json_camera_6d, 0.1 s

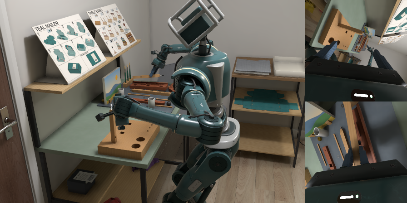R -4 -186 2263, -47 82 32, 44 -10 89, 19. L -140 48 1329, -19 13 97, -12 -99 10, 110. Base. Camera 835, -3 -92 -39
{"right": {"position": [-0.004, -0.186, 2.263], "rotation": [-0.765, -0.563, 0.314, 0.438, -0.098, 0.893], "gripper": 0.019}, "left": {"position": [-0.140, 0.048, 1.329], "rotation": [-0.975, 0.101, -0.199, -0.123, -0.987, 0.104], "gripper": 0.110}, "base": [0.000, 0.000, 0.000]}

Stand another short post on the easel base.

{"right": {"position": [-0.017, -0.174, 2.213], "rotation": [-0.742, -0.488, 0.459, 0.519, 0.015, 0.855], "gripper": 0.000}, "left": {"position": [-0.139, 0.048, 1.329], "rotation": [-0.975, 0.100, -0.200, -0.122, -0.987, 0.103], "gripper": 0.110}, "base": [0.000, 0.000, 0.000]}
